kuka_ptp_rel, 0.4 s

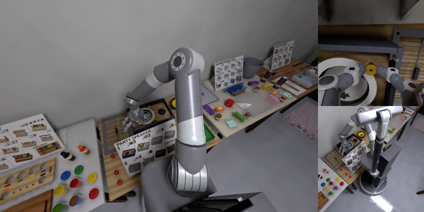R joints 22 45 46 117 -64 47 -48, 514 131 157, 0 0 -100, -5 100 0, 20, tips 0 -23 175, 30 115 164, 0 21 178, -30 114 165. Torso joints 815. Base. Camera 13 132 940, 61 -21 -77, -32 -95 0

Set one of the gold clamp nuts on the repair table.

PTP_REL {A1 0.41, A2 -0.60, A3 0.59, A4 0.03, A5 0.60, A6 0.58, A7 -0.72}
GRIP(5.5)
SET_index({index_x 0.0, index_y -9.5, index_z 6.1})
SET_ring({ring_x 0.0, ring_y -8.9, ring_z 4.6})
